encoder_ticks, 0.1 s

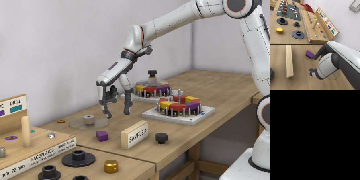R joints 4 16 97 17 69 -89, 610 89 85, -16 2 -99, 61 79 -9, 27, tips 21 33 177, 22 100 178, 9 62 105, -14 57 94, -31 55 85. Torso joints 398. Base. Camera -227 1308 503, 52 -83 -22, -85 -53 -1
2090,2230,3155,2242,2834,1033,27,21,33,177,22,100,178,9,62,105,-14,57,94,-31,55,85,398,0,0,2048

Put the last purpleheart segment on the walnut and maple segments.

2045,2267,3144,2293,2787,1104,27,20,32,177,21,100,178,9,62,105,-14,57,94,-30,55,84,398,0,0,2048
